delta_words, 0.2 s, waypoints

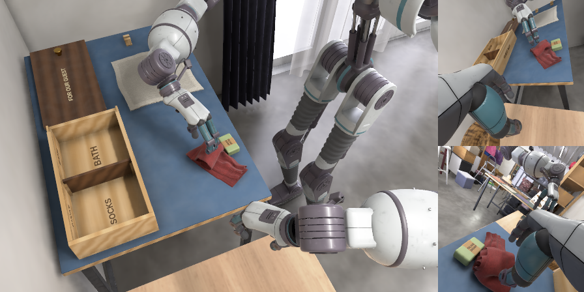R -50 948 724, 18 96 -22, 61 -29 -74, 68, tips 21 14 153, 30 102 154, 6 103 154. L 98 888 388, 0 100 1, 84 0 -54, 52, tips 21 -22 153, 30 -94 154, 6 -94 154. Camera 1038, 0 80 59, 100 0 0

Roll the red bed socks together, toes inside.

R left 1 down 7 away 2 ccw 1 close 1t500500500i500499500m500499500 L right 0 open 1t500500500i500500500m500500500
